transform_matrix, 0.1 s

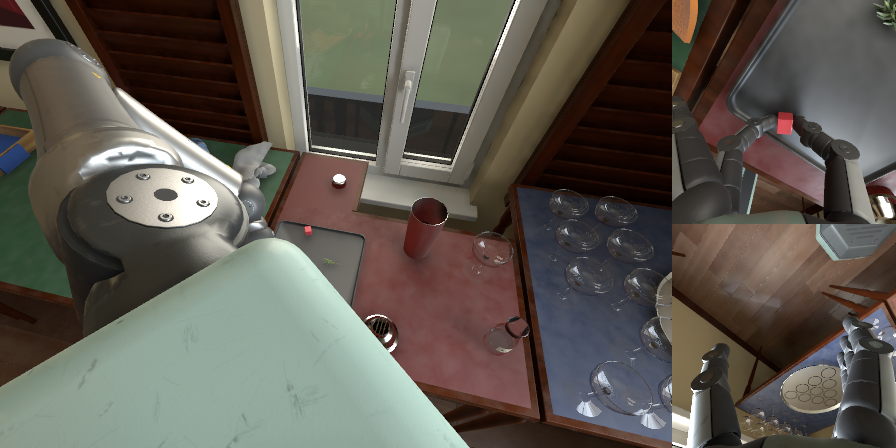R 424 -541 1082, 0 0 -100, 0 100 0, 126, tips 0 -75 145, 23 74 147, 0 74 147, -23 74 147. L 176 402 762, -1 0 -100, 97 -25 -1, 16, tips 0 18 145, 23 -103 129, 0 -15 147, -23 -102 129. Base. Head 52 53. Camera 99 57 1484, 37 47 -80, 79 -62 0
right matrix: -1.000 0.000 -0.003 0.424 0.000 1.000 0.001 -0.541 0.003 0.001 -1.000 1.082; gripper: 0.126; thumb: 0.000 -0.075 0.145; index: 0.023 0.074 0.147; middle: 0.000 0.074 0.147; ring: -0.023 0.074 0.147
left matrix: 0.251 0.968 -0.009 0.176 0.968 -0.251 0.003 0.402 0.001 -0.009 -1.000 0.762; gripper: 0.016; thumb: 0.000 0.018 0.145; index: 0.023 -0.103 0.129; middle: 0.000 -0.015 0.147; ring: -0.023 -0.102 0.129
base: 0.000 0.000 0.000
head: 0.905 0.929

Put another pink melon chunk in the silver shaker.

right matrix: -1.000 0.000 -0.001 0.424 0.000 1.000 0.001 -0.541 0.001 0.001 -1.000 1.083
left matrix: 0.250 0.968 -0.009 0.175 0.968 -0.250 0.002 0.402 0.000 -0.009 -1.000 0.762; gripper: 0.001; thumb: 0.000 0.016 0.144; middle: 0.000 -0.011 0.145; ring: -0.023 -0.102 0.130
